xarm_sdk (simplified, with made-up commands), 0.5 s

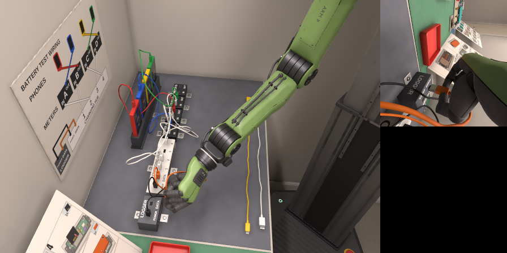R 556 -275 91, 59 -60 -54, 72 69 1, 3, tips 17 34 106, 19 58 108, 7 45 63, -10 43 55. Base. Camera 808 88 824, -47 -50 -73, -72 69 0
arm.set_servo_cartesian([556.5, -275.2, 90.6, 178.8, 57.4, 132.7])
arm.set_gripper_position(26)
arm.move_thumb(17.4, 33.7, 106.1)
arm.move_index(18.7, 58.4, 108.5)
arm.move_middle(6.7, 44.8, 62.9)
arm.move_ring(-10.1, 42.9, 55.1)
base.move(0.0, 0.0, 0.0)

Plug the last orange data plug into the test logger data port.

arm.set_servo_cartesian([557.8, -277.5, 90.5, 179.9, 57.8, 133.9])
arm.set_gripper_position(2)
arm.move_thumb(18.3, 40.7, 102.2)
arm.move_index(20.2, 49.4, 103.4)
arm.move_middle(6.7, 44.8, 63.0)
arm.move_ring(-10.0, 42.1, 55.7)
